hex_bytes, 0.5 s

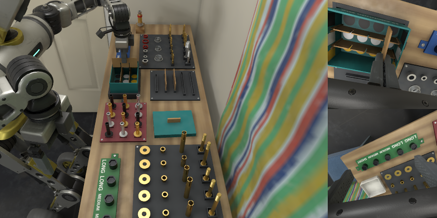R -221 507 352, 0 100 0, 17 0 99, 110. L -144 667 921, 0 100 0, -4 0 100, 1. Base. Camera 777, 3 72 69, 100 -4 0

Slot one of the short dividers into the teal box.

8008008008008008000007FE8099FF800800800FEF800800800
